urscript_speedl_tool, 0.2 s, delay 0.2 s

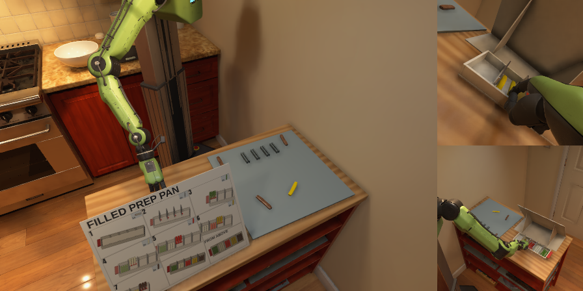R -243 814 593, -1 99 -10, 45 -9 -89, 0, tips 32 78 94, 29 110 122, 5 40 64, -10 38 59. Base. Camera 830, -1 69 72, 100 1 0

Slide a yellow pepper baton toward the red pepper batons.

speedl(in_tool([-0.002, 0.000, -0.031, 0.00, 0.00, 0.00]), a=5)
rq_move(255)
set_thumb([0.000, 0.000, 0.000])
set_index([-0.001, -0.006, 0.003])
set_middle([0.000, 0.000, 0.000])
set_ring([0.000, 0.000, 0.000])
set_base([0.000, 0.000, 0.00])
